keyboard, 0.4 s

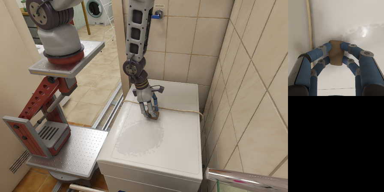R 27 563 579, 28 96 -7, -25 0 -97, 19, tips 18 -17 147, 18 18 148, -18 18 149, -18 -18 149. Camera 1397, -1 63 78, 100 2 0

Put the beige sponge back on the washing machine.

> z5 thumb 0 -7 0 index 0 7 -1 middle 0 10 -1 ring 0 -9 -1
